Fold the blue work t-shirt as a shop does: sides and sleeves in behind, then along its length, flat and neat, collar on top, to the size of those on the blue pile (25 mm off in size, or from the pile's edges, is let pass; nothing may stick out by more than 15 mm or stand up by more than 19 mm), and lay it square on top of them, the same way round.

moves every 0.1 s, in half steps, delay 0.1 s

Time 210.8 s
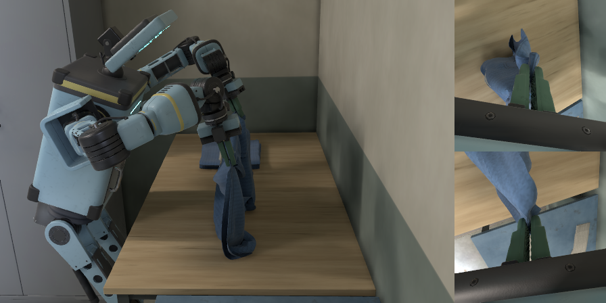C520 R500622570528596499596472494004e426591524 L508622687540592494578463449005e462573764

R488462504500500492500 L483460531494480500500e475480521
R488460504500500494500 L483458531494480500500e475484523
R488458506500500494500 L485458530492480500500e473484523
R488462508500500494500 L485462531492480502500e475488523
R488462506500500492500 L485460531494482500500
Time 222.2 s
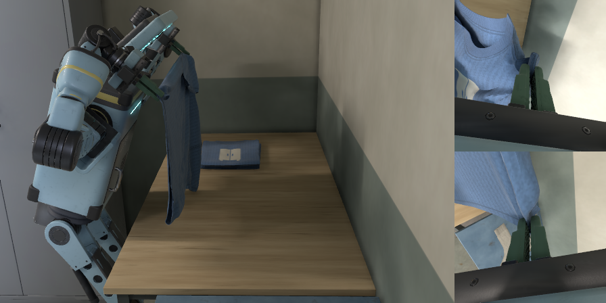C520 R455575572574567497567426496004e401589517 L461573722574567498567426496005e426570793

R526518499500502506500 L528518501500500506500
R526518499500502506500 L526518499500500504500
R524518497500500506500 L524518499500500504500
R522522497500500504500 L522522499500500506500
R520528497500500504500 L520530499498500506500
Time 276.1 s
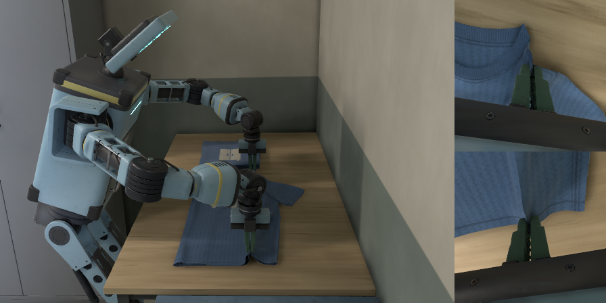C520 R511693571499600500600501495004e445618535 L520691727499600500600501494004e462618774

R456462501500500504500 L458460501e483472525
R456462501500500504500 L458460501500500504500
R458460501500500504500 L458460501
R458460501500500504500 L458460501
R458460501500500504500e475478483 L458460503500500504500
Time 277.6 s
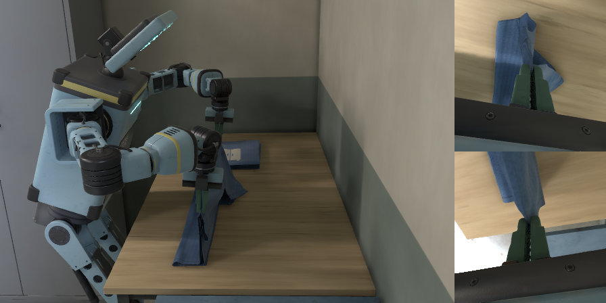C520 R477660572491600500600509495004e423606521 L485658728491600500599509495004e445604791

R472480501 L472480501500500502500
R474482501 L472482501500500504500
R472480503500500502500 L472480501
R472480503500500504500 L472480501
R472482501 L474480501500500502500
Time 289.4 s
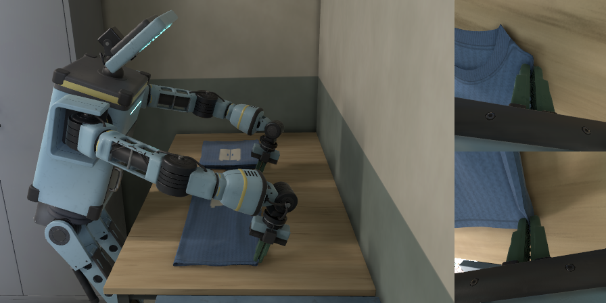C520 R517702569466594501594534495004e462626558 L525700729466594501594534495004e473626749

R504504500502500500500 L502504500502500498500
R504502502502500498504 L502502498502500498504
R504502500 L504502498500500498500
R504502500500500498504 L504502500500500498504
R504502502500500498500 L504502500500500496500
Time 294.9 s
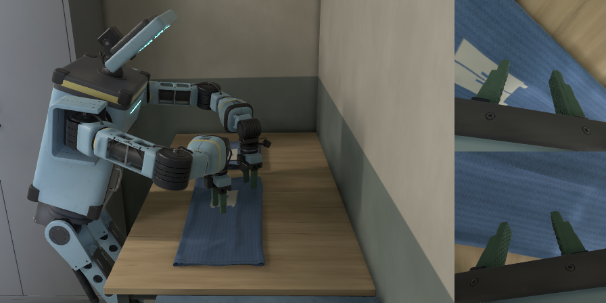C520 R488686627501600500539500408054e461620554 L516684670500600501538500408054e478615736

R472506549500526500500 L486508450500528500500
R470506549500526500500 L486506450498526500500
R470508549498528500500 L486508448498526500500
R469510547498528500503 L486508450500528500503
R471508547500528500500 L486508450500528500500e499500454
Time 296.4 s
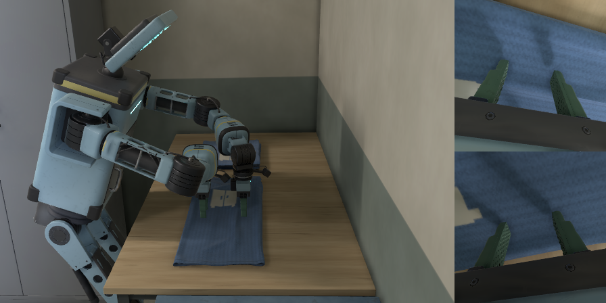C520 R474701649500600499496499400057e467633573 L509700648500600500496500400057e477625715

hold
R500504498e502494498 L500506502
R500508498 L500512502
R500510498502500500500 L500514502500498502500
R500510500 L498512500
R500506500
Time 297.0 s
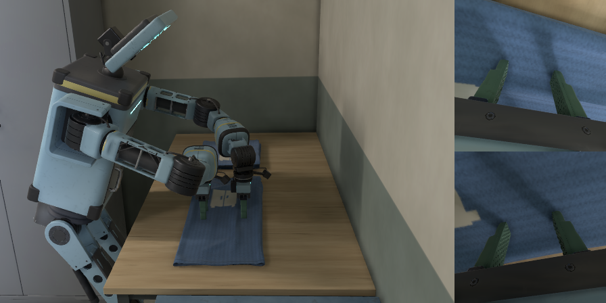C520 R474703649500600500496500400057e467633573 L510702648500600500497500400057e476626714

R500502500500500500497 L500502500500500500497
R500500500500500500496
R500500500500500500510
R500500500500500500503
hold
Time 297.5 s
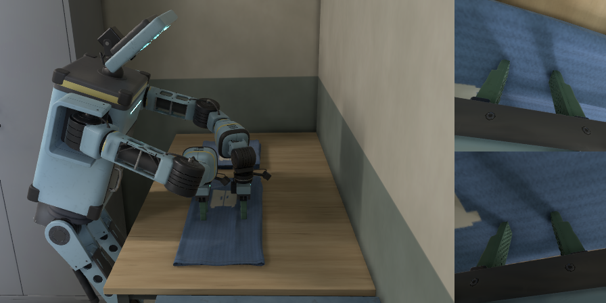C520 R474703649500600500496500400058e466633572 L509702648499600500497500400054e476627714

hold
hold
L500500500500500500503
R500502500
R500504500 L500504500
R500506500 L500506500500500500497
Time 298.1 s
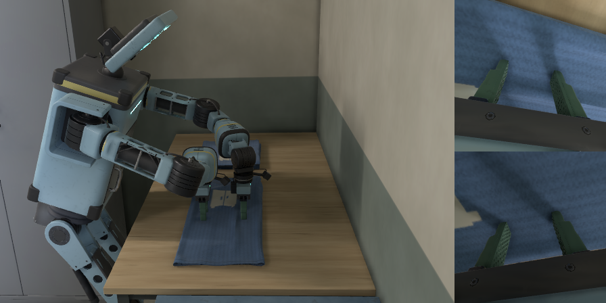C520 R474703649500600500496500400056e466633572 L509702648499600500497500400057e476626714

R500508500 L500508500
L500510500
L500508500
R500506500500500500494 L500508502498500500496
R500506502 L500508504
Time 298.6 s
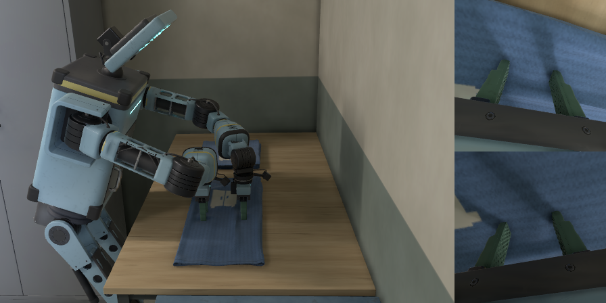C520 R474704649500600501496501400056e466633573 L509703648500600501497501400050e476627714

R500506504500500502493 L500506506500500500493
R500506506 L500506508
R502506506498500500493 L500508508500500500494
R500506508 L500506508
R500506506500500500494 L500506508500500500494
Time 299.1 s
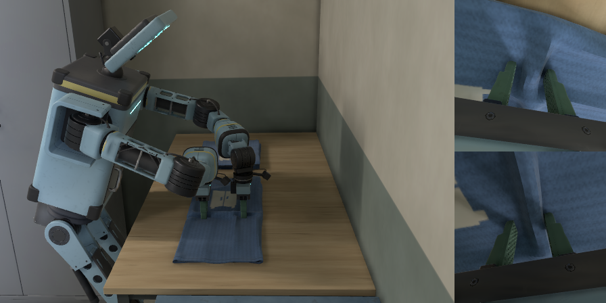C520 R474704650500600500496500400037e467634574 L509703649500600500497500400038e476627715

R500506508 L502508510
R500506506500500500494 L502508510500500500494
R500506508 L500508512
R500508508500498500494 L500508510500500502493
R500508508 L502508510
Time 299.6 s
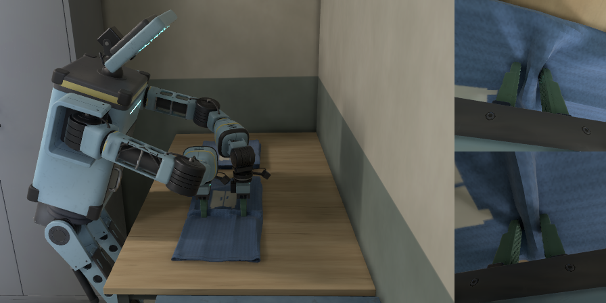C520 R474704652500600500496500400021e467634575 L509703651500600500497500400021e476627717

R500506506500500502493 L502508508500500500494
R500506506 L500508510
R502506506500500500495 L500508510500500500494
R500508508 L502508512
R500508508500500500495 L502508510500500500496
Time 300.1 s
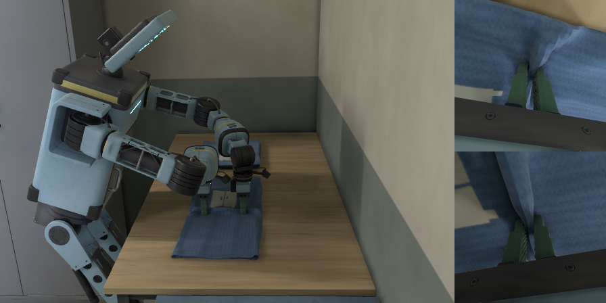C520 R474704654500600500497500400011e467634577 L509703652500600500496500400009e477627719

R500506506 L500508510
L500508508502500500497
hold
R500508502500500500497
hold
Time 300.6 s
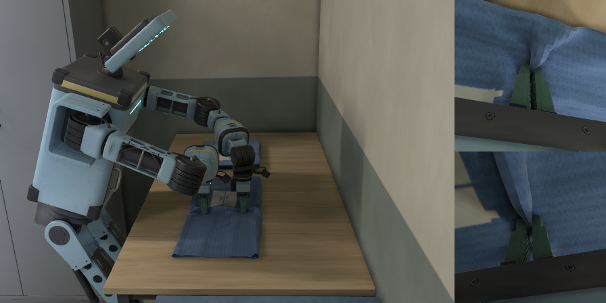C520 R474704655500600500497500400007e468634578 L509703653500600500496500400004e477627720

hold
hold
L500500502500500502510
L500500504500500502516
L502498504
L502492502502500500514
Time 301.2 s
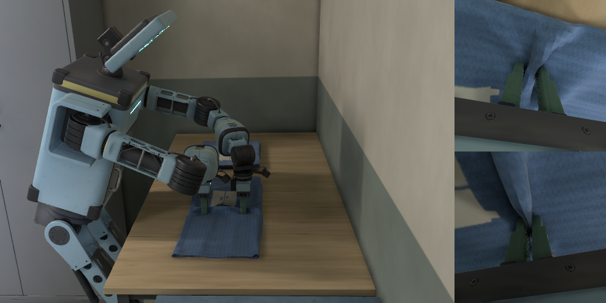C520 R474704655500600500497500400007e468634578 L509703653500600500496500400020e477627720

L502488500
L502488498500500500505
L508490498
L514492498
L520496497
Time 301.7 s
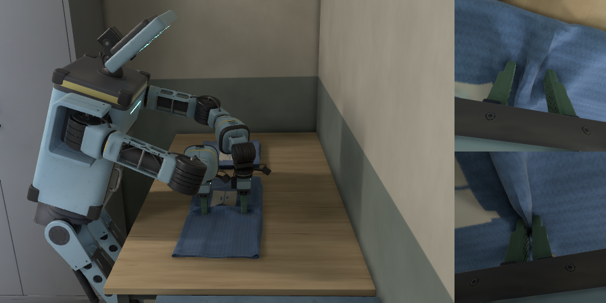C520 R474704655500600500497500400007e468634578 L510700653500600500496500400038e477625720

L524500497
L518502497
hold
hold
hold
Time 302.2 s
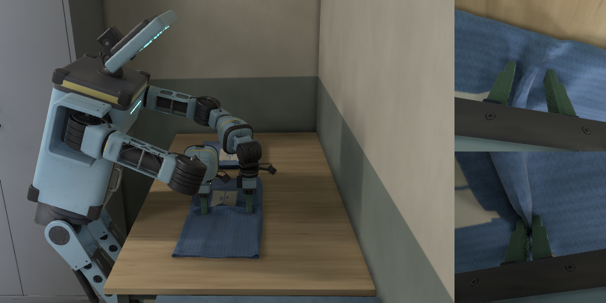C520 R474704655500600500497500400007e468634578 L514699653499600500496500400038e477625717

L500506500
L500510500500500500503
L500512500
L500510500
L500510500
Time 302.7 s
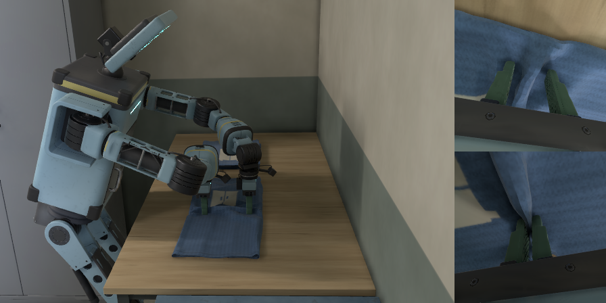C520 R474704655500600500497500400007e468634578 L514701653500600500496500400041e477626717

L500510500
hold
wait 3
L500504502
L500506502
L500508500
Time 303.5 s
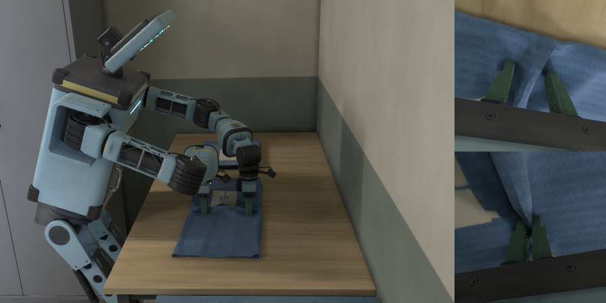C520 R474704655500600500497500400007e468634578 L514702653500600500496500400041e476627717

L500510500
hold
hold
R500506500 L500510502498500500495
hold
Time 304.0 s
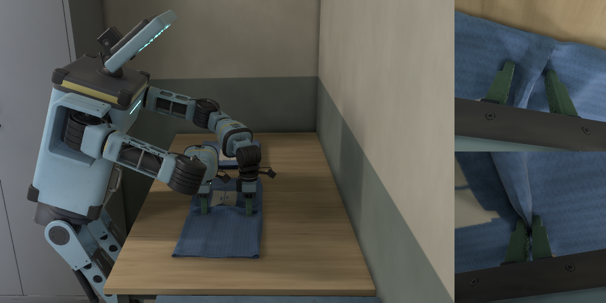C520 R474704655500600500497500400007e468634578 L514703653500600500496500400041e476627716

L500510502
hold
L500510502500500500495
hold
L500510502
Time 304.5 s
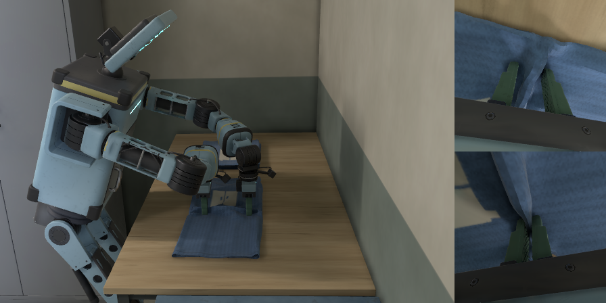C520 R474704655500600500497500400007e468634578 L514703653500600500496500400032e476627717

hold
L500510502500500502494
L500510504
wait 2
L500510502500498500495
L500510504
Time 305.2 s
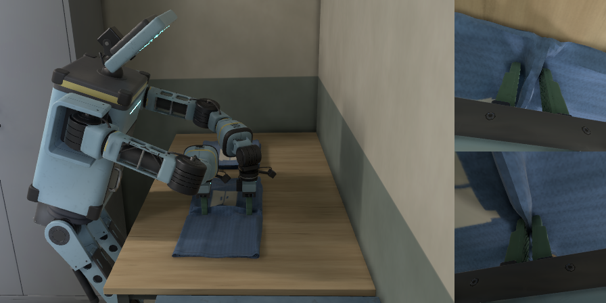C520 R474704655500600500497500400007e468634578 L514703653500600500496500400027e476627717

L500512504500500500500
L500510502
L500510502500500500494
L500512504
hold
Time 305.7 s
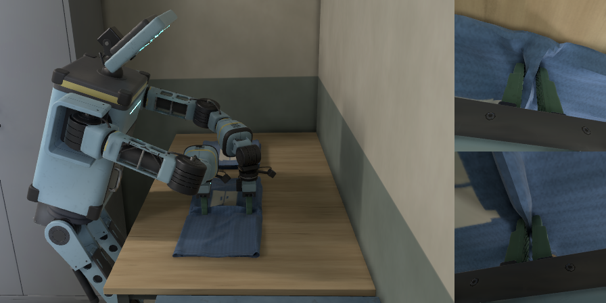C520 R474704655500600500497500400007e468634578 L514703653500600500497500400017e476627717

L500510504
L500510504500500502494
hold
hold
L500512504
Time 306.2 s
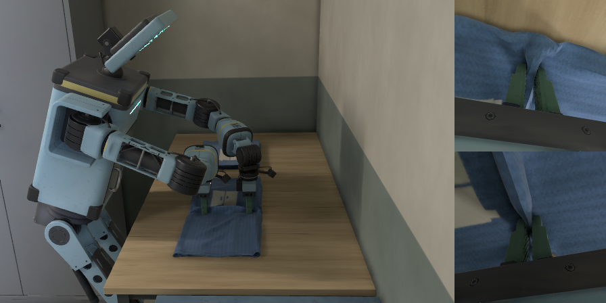C520 R474704655500600500497500400007e468634578 L514703653500600499497499400013e476628718

L500512504500500500496
L500512506
hold
hold
L500510506502500500496
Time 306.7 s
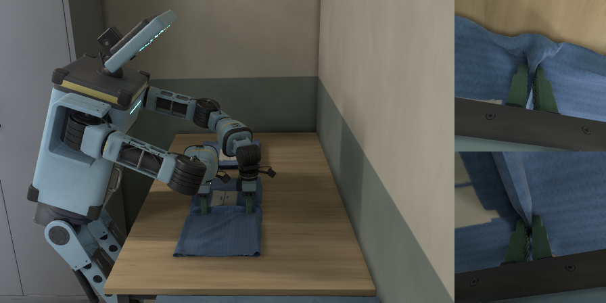C520 R474704655501600500497500400007e468634578 L514703653500600499497499400009e476628718

hold
L500512504502500502497
hold
hold
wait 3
R500500504 L498504508
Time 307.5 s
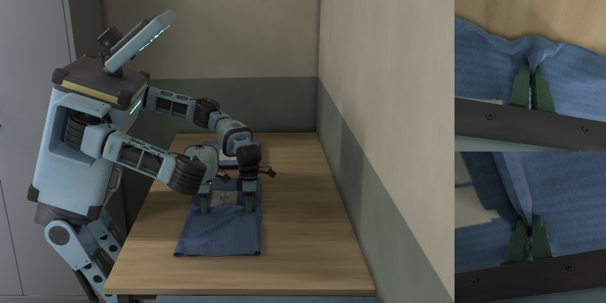C520 R474704655501600500497500400007e468634578 L514703654500600499496499400005e476628718

R498494508 L500498512
R498488510 L500490512502500500500
R500484508500500502500 L500486510
R500484508 L500484508
R500484510 L502482508
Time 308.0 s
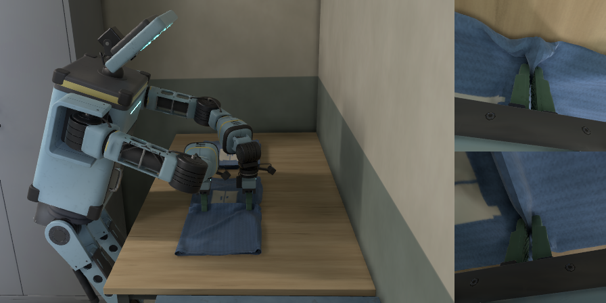C520 R474701656500600500497500400007e468633579 L514700656500600500496500400005e477626720

R499478518502502500500 L503476518504500500500
R499472526506502500500 L501472526506500500500
R501468530506500500500 L501468530506500500500
R501468530506500500500 L501468530506500500500
R501468530506500500500 L501468530508500500500
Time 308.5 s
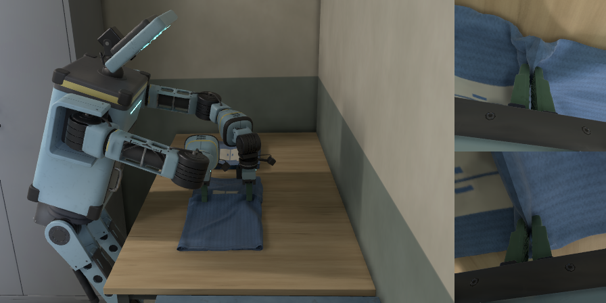C520 R474694662500600504496504400007e470631582 L515693662500600504497504400005e478622725

R501468532508500500500 L501468530508500500500
R501470530506500500500 L501468530506500502500
R501470530506500500500 L501470530506500502500e503474518
R501468532506500500500 L501468530508500500500
R501468530508500500500e507482516 L501468530508500500500
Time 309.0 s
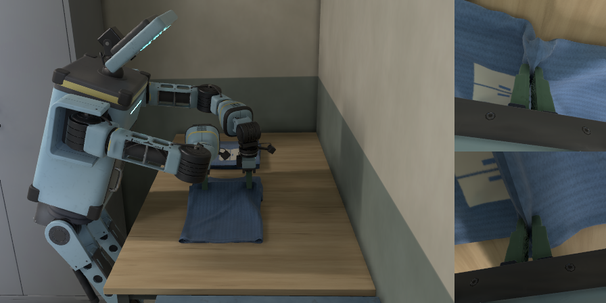C520 R474685671500600510496510401007e471629587 L515684670500599510496510401005e479616731

R501468530508500500500 L501470530506500500500
R501468530506500500500 L503468530506500500500
R501470530506500500500 L501468530508500500500
R503468530508500500500 L501468530508500500500
R501468530508500500500 L501468530508500500500
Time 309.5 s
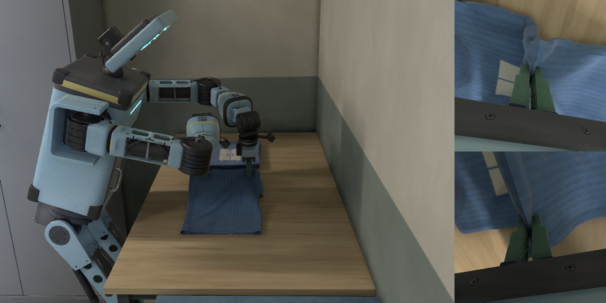C520 R475676679500599516496516401007e473625592 L515675678501599517497517401005e478610736

R501466532506500500500 L501468530508500500500
R501468530506500500500 L501466530506500500500
R501468530508500500500 L501468530506500502500
R501468530508502500500 L503468530508500502500
R501468530506502500500 L501468530508500500500
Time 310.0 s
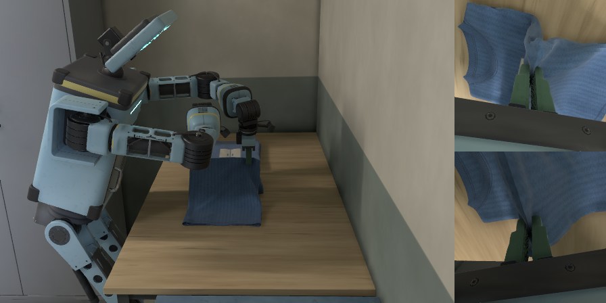C520 R475667687500597523497523403007e474622597 L516666686501597523497523403005e478605741

R501468530506500500500 L501468532508500500500
R501468530508500500500 L501468530506500500500e495474516
R501466530508500500500 L501468530508500500500
R501470528506500500500 L501470528508500500500
R501482518504500500500 L501482518
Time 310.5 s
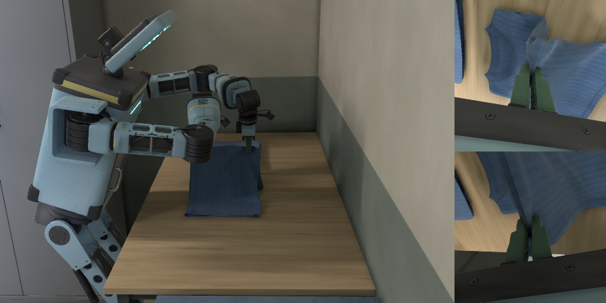C520 R475658695501596528496528404007e474619602 L516657694501596529497529404005e476599745

R500494508
hold
hold
hold
hold
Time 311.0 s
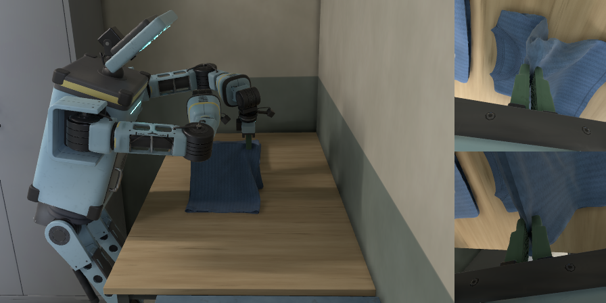C520 R475656697501596529496529405007e474618604 L516656696501595530497530405005e476597746

L500500500
hold
hold
hold
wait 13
R500488510504500500500 L500488510502500500500
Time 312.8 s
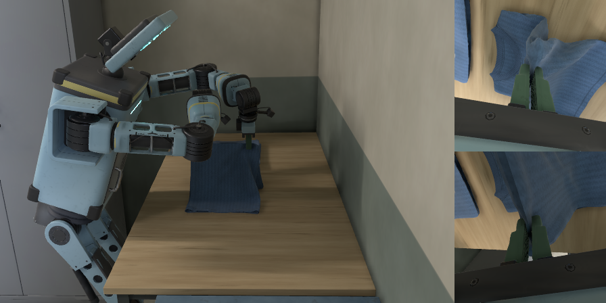C520 R475656697501596529496529405007e474618604 L516656696501595530497530405005e476597746

R501476520506500500500 L501476518506500500500
R501470524506500500500e500482514 L501470522508500500500
R501472522506500500500 L501470524508500500500
R501472522508500500500 L503470522506500500500
R501474524508500500500 L503472522506500500500e494470504
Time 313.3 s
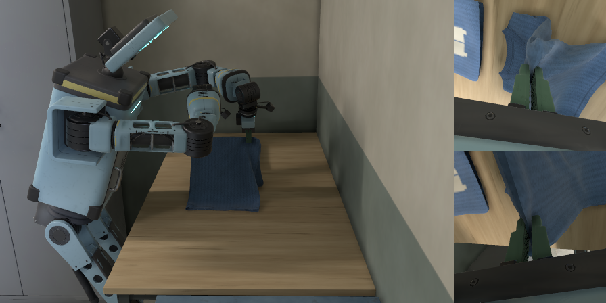C520 R476651701501594533496533406007e474615607 L516650700501594534497534406005e475594748

R501474524506500500500 L501472522508500500500e492460502
R501472524506500500500 L501470522508500500500e490464504
R501472522508500500500 L501472520506500500500e490468504
R501470522508500498500 L503472522506500500500e490466502
R501472524508500500500 L501472522508500500500e490470502
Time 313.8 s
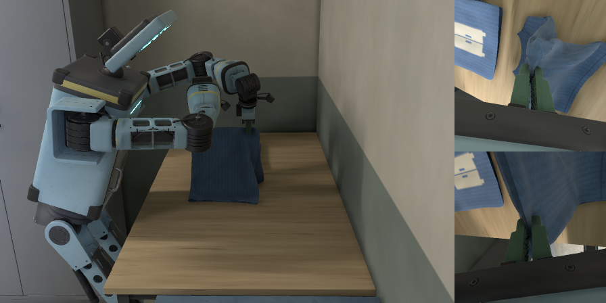C520 R476643708501592539496539408007e474613611 L516642706501592539497539408005e473586749

R501472524508500500500 L501470522508500500500e490478506
R501474522506500500500 L501472522506500500500e490472502
R501474522506500500500 L501474520506500500500e488466500
R501472520506500500500 L503472516506502500500e490470498
R500480514506500500500 L500480514506502500500e494484498
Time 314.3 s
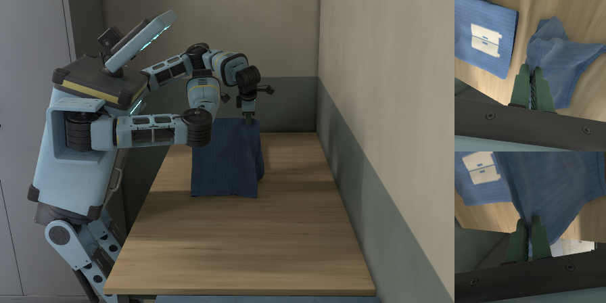C520 R476636714501589545497545411007e473610615 L517634712502589545497545411005e470577750

R500480512506500500500 L500480512506500500500e492484500
R500480512506500500497 L500478512506500500500e494480494
R500480512506500500500 L500480512506500500500e492478494
R500478512 L500478512506500500500e492480496
R500480512504500500500 L500482512506500500500e494486498
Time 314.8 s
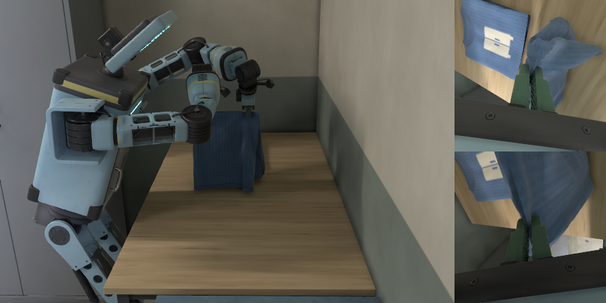C520 R476630717501587549497549413006e473608617 L517629716502587549497549413005e468572749

R500478512506500500500 L502478512e492484500
R500482512506500500500 L500482512504500500500
R500480512506500500500 L500480512506500500500
R500478512506500500500 L500476512506500500500
R500480512504500500500 L500480510506500500500e492482494
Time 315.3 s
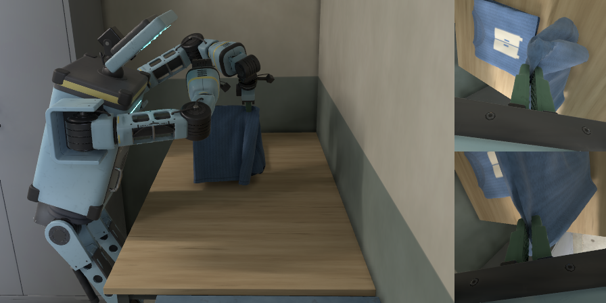C520 R476625721501585553497553415006e473606619 L517623719502585553497553415005e466569749

R500480512504500500500 L500480512506500500500e488476494
R500478512506500500500 L500478512506500500500e490478492
R498478512506500500500 L500480512504500500500e492484496
R498480512506500500500 L500480510504500500500
R500478508506500498500 L500478508506500500500
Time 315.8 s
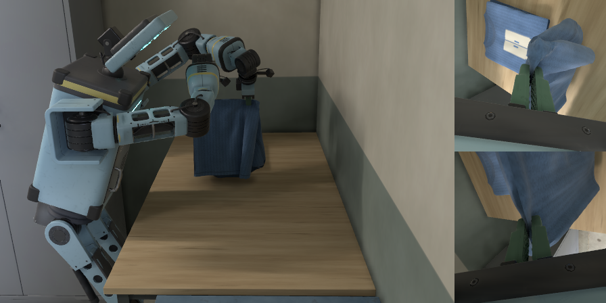C520 R476619724501583556497556417006e472604621 L517618722502583556497556417005e464564748

R502478504 L500478504
R500478500504500500500 L502478500504500500500
R500478500506500500500 L500478500504500500500
R500478500 L500480500506500500500
R500478500504500500500 L500478500506500500500
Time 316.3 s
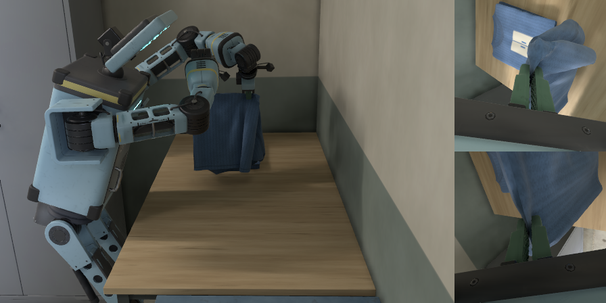C520 R476614725502580560497560420006e472602621 L517612723502580559497559420005e463562747

R500478502504500500500 L500478502
R500478502506500500500 L500478502504500500500
R498478502 L500478502506500500500
R500478500504500502500 L500478500
R500478500506500500500 L500478500504500500500
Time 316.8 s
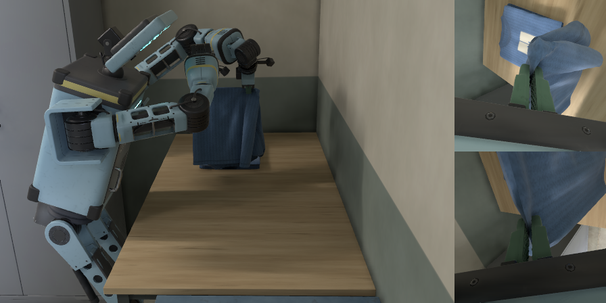C520 R476608725502578562498562422006e472600622 L517606724502578563497563422005e463560745

R500480500 L500480500504500500500
R500478500504500500500 L500478500506500500500
R498476502504500500500 L500478502506500500500e494486488
R498478502506500500500 L502478502
R500480502 L500480500504500500500
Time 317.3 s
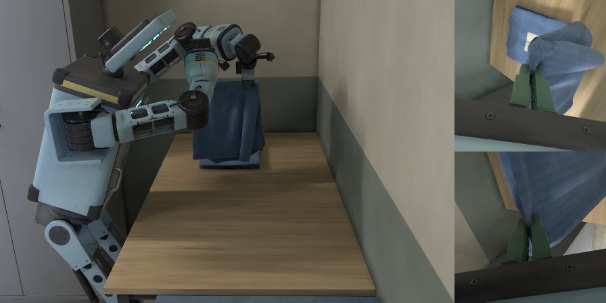C520 R477602725502576565497565424006e471597622 L517601724502575566497566425005e462558742

R502490500 L500490500
R500494500502500500500
hold
R500500500
L500498500
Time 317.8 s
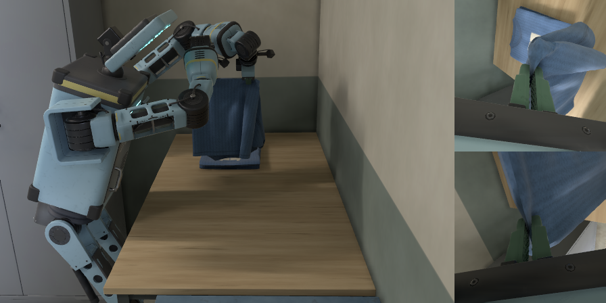C520 R477599725502574567497567426006e471597621 L517598724502574567497567426005e461557741

hold
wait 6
L500500500500494494500
L500500500500488488500
L500500500502486486500
L500500500502486488500
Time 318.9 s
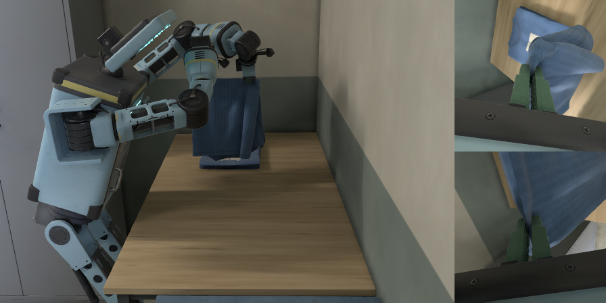C520 R477599725502574567497567426006e471597621 L517598724503574567505567426005e461557741

L500500500500486488500
L500500500500486488500
L500500500500486486500
L500500500500486486500
L498500500500484488500
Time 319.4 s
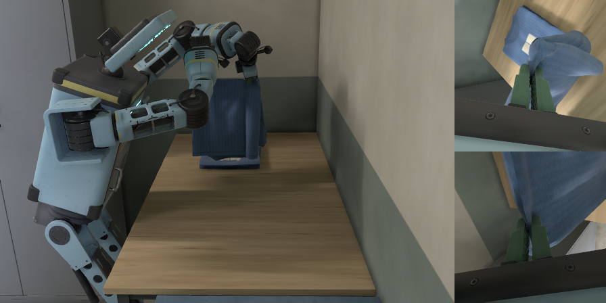C520 R477599725502574567497567426006e471597621 L517598724503574567523565427005e461556741

L498500500500484488500
L500500500500486486500e496494496
Re500494498 L500500502500488488500
L500500500500492492500
hold
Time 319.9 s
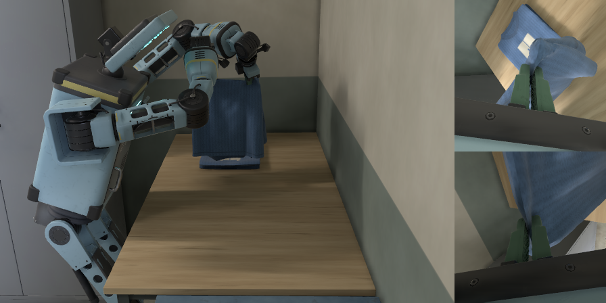C520 R477599726502574567497567426006e471597621 L517598724503574567539561431005e460556741

hold
hold
hold
hold
hold
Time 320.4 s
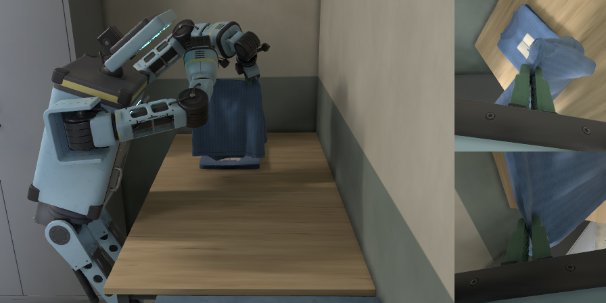C520 R477599725502574567497567426006e471596621 L517598724503574567540561431005e460555741

hold
hold
hold
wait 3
R500506500 L500506498500502502500
R500514498498500500500 L500512498498506506500
